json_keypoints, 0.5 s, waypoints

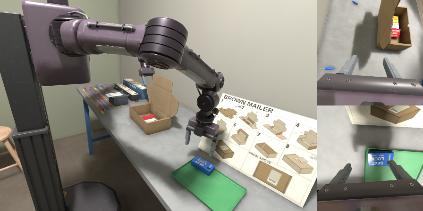R 485 -417 887, 0 0 -100, 35 -94 0, 99. L 580 223 984, 0 -61 -80, -100 -2 2, 68. Base. Camera 25 -813 1303, 49 79 -38, 86 -50 7
{"right": {"points": [485.1, -417.6, 1007.1, 463.6, -361.3, 887.4, 505.6, -473.0, 886.8]}, "left": {"points": [580.4, 295.7, 1079.0, 536.1, 221.9, 984.4, 624.4, 224.0, 982.8]}, "base": [0.0, 0.0, 0.000]}

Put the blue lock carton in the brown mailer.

{"right": {"points": [485.5, -452.3, 1004.1, 468.3, -395.4, 884.0, 503.4, -509.4, 884.2]}, "left": {"points": [580.3, 295.7, 1079.0, 536.1, 221.9, 984.4, 624.4, 224.0, 982.7]}, "base": [-0.1, 0.1, 0.000]}
